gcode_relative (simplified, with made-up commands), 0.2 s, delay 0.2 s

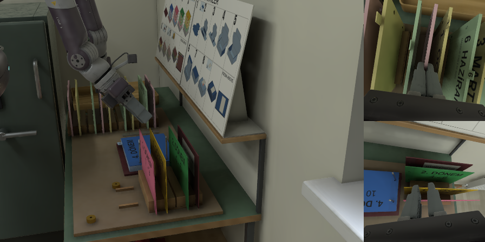R 517 -211 974, 64 -17 -75, 15 -93 34, 17. L 419 263 919, 0 37 -93, 100 0 -1, 5. Base. Camera 374 -1288 1391, 21 91 -37, 97 -23 -2

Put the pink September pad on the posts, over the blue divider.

T2 G91 G1 X0.4 Y-0.5 Z12.0 A0.0 B0.0 C0.0 S0.5
